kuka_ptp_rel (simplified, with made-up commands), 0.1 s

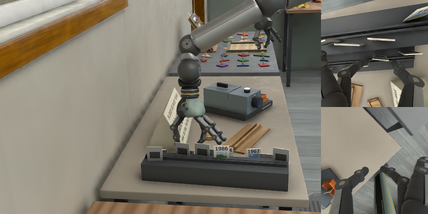R joints 105 85 -122 126 -75 -9 -94, 350 -411 192, 0 0 -100, -72 -70 0, 27, tips 0 -23 145, 23 99 132, 0 21 147, -23 103 129. L joints 82 38 -124 40 -60 14 -95, 603 548 89, -2 19 -98, 96 -26 -7, 55, tips 0 51 145, 23 -103 128, 0 -23 147, -23 -103 128. Torso joints 842. Base. Camera 428 1895 702, 19 -92 -34, -98 -18 -6

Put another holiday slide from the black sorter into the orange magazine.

R: GRIP(27.1)
L: PTP_REL {A1 -1.18, A2 -0.97, A3 -0.25, A4 -1.89, A5 0.72, A6 0.82, A7 -0.16}
L: GRIP(55.7)
